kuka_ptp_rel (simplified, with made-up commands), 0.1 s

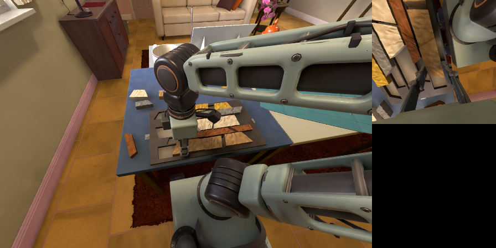R joints -53 -32 -15 141 -8 69 -47, 190 98 854, 0 1 -100, -100 0 0, 47. Torso joints 125. Base. Camera -8 122 1252, 58 -10 -81, -18 -98 0

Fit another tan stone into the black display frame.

PTP_REL {A1 0.23, A2 -0.43, A3 -0.40, A4 0.19, A5 -0.31, A6 0.20, A7 -0.44}
GRIP(34.7)
